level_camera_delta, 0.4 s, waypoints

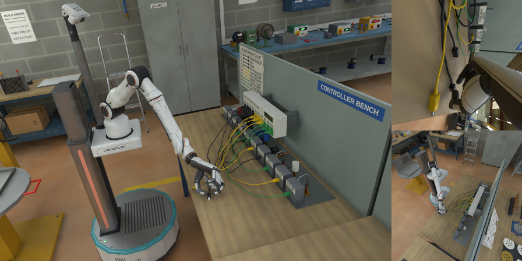R -31 894 995, -4 62 -79, 100 0 -5, 10, tips 24 44 155, 25 90 156, 9 61 105, -14 57 94, -31 55 85. Base. Camera 912, -5 47 88, 99 11 0

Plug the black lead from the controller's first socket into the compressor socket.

R500513500499500500499t499500500i500500500m500500500r500500500l500500500 B500500500
